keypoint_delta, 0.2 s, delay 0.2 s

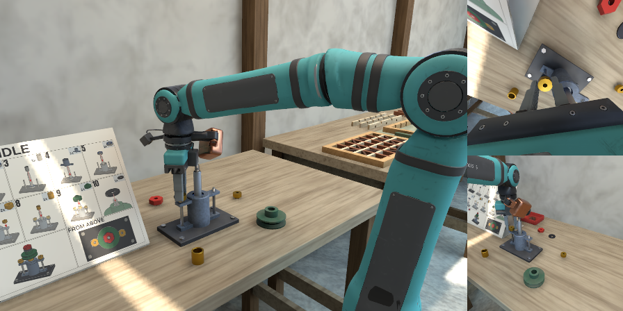R -131 379 871, 0 100 0, 7 0 100, 26. Base. Camera 489, 0 31 95, 100 0 0

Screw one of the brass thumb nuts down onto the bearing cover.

R500500500501499489498499511 B500500500
